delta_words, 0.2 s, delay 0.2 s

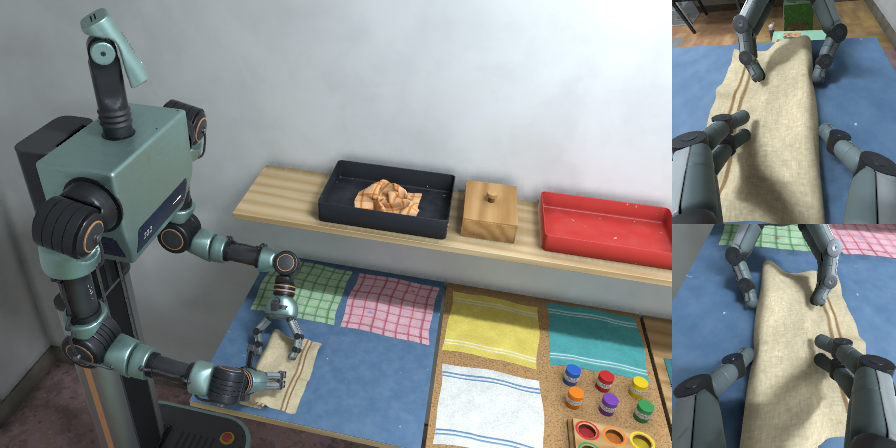R -157 1175 1029, 24 67 70, 97 -11 -23, 67, tips 0 -42 146, 12 41 147, -12 42 147. L -133 1175 1113, -10 68 -73, -97 11 23, 76, tips 0 47 145, 12 -45 147, -12 -46 147. Base. Camera 1975, 1 56 83, 100 -2 0

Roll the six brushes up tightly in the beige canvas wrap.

R right 2 up 1 near 1 tipleft 1 close 22t500513498i500489499m500489499 L right 2 up 2 tipright 1 close 20t500488499i500509499m500510499 B500500500
